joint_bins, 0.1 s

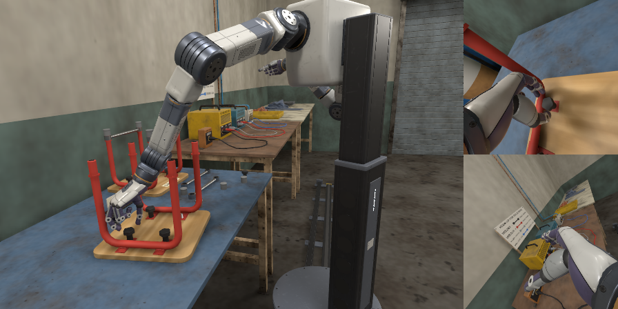R joints 14 23 -10 135 -10 -69 106, 570 -232 1260, 85 46 -25, 49 -86 11, 96, tips 15 -12 123, 21 106 124, 4 106 125, -13 107 122, -28 104 102. L joints -32 74 -20 77 19 -35 117, 250 707 800, 0 0 -100, -27 -96 0, 40, tips 15 -19 124, 23 -74 126, 7 -75 125, -10 -40 66, -21 -39 60. Torso joints 851. Base. Camera -559 958 1201, 74 -62 -25, -65 -76 -4

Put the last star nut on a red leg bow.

128 128 128 128 128 128 128 255 128 128 128 128 128 128 128 128 128 128 128 128 128 128 128 125 131 130 133 127 126 131 115 128 131 128 128 126 128 128 126 128 128 128 128 128 128 128 128 128 128 128
